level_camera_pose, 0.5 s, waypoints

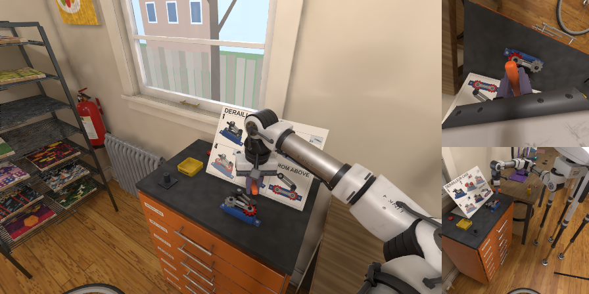R 97 448 451, -1 100 1, -100 -1 -2, 15. Base. Head -8 33. Camera 594, 0 55 84, 100 0 0
R524612363499600501400499498015 B500500500 E500500

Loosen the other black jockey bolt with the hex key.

R524610363499600501434499575000 E502502
